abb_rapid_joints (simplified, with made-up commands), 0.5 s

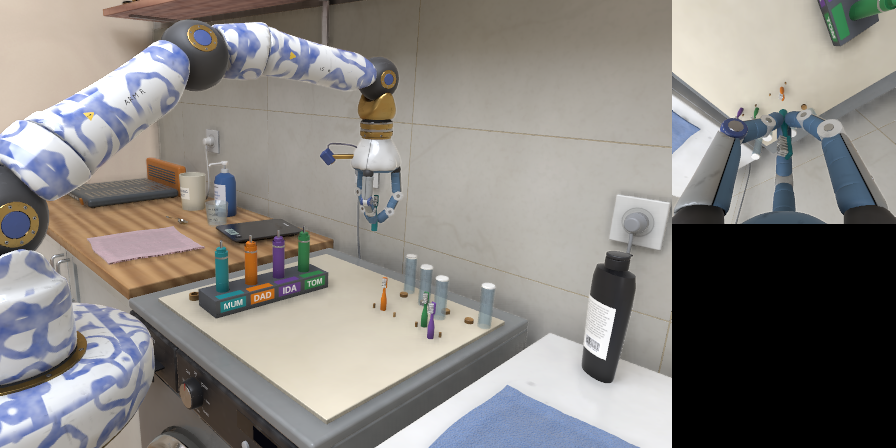R joints -17 53 -39 55 32 78 -38, 671 1 205, 5 1 -100, 92 39 5, 4, tips 0 -9 145, 9 5 146, -9 6 146. Torso joints 586. Base. Camera -28 -634 441, 66 70 -26, 73 -68 3
MoveAbsJ [-16.9,52.7,-38.7,55.0,31.6,78.0,-37.5], v10, fine, tool0;
g_MoveTo 4.1;
Set_thumb [0.0,-9.4,145.3];
Set_index [8.7,4.8,146.3];
Set_middle [-9.2,5.6,146.4];
Set_torso [586.1];
Set_base [0.0,0.0,0.0];

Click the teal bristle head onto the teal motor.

MoveAbsJ [-31.7,35.3,-37.5,78.1,23.4,71.5,-53.7], v300, fine, tool0;
g_MoveTo 38.0;
Set_thumb [0.0,18.7,124.2];
Set_index [-27.2,-15.4,110.4];
Set_middle [27.3,-15.8,109.3];
Set_base [0.1,0.0,0.0];
